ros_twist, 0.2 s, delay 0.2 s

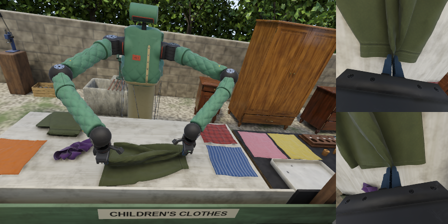R 909 -125 883, -26 0 -96, 96 1 -26, 3. L 795 307 855, -26 -1 -97, -97 -1 26, 5. Base. Camera 1568 56 1565, -86 13 -48, 8 99 12

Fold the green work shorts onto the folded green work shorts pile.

right_twist: {linear: {x: 0.034, y: 0.000, z: -0.087}, angular: {x: 0.00, y: 0.00, z: 0.00}}
right_gripper: {position: 0.005}
left_twist: {linear: {x: 0.008, y: -0.001, z: -0.033}, angular: {x: 0.00, y: 0.00, z: 0.00}}
left_gripper: {position: 0.000}
cmd_vel: {linear: {x: 0.000, y: 0.000}, angular: {z: 0.00}}
